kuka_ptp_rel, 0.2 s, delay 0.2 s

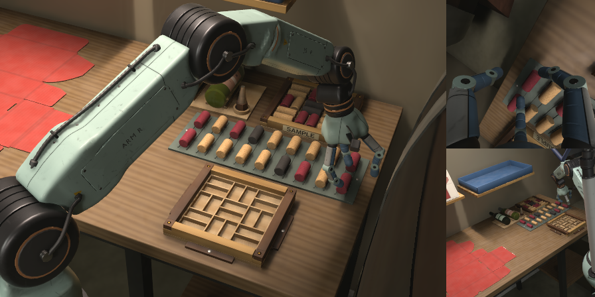R joints 34 52 65 -19 51 -103, 501 -448 62, -6 -34 -94, 16 93 -34, 68, tips 0 -42 147, 37 21 147, -36 21 147. Torso joints 292. Base. Camera -543 -395 915, 76 17 -62, 24 -97 3

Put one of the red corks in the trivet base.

PTP_REL {A1 -0.10, A2 1.15, A3 -0.10, A4 -0.29, A5 -1.03, A6 0.31}
GRIP(59.0)
SET_thumb({thumb_x 0.0, thumb_y 5.3, thumb_z 0.1})
SET_index({index_x -3.7, index_y -1.9, index_z 0.0})
SET_middle({middle_x 5.4, middle_y -3.0, middle_z 0.1})
